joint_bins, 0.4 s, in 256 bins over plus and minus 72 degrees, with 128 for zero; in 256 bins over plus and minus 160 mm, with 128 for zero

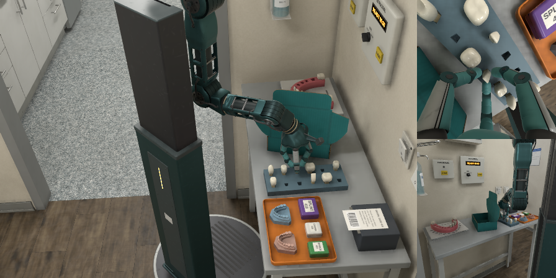R joints 78 -9 109 32 -71 115, 189 -302 54, -3 -17 -99, -94 33 -3, 22, tips 0 -19 152, 17 10 153, -17 10 153. Torso joints 818. Base. Camera -745 -1003 1135, 48 61 -63, 74 -67 -7

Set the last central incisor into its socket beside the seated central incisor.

128 128 128 128 128 128 23 128 132 128 124 126 128 131 126 128 128 128 128 128
